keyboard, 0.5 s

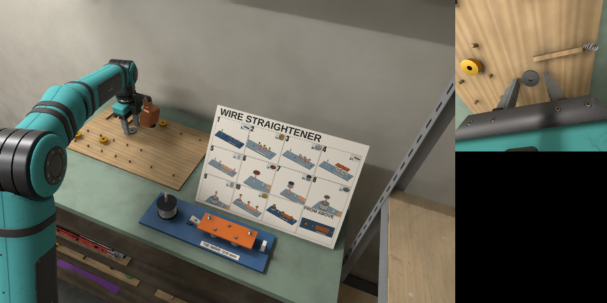R -311 736 932, 0 100 0, 38 0 93, 50. Camera 763, 4 67 74, 100 -7 0

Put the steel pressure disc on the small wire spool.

> x24
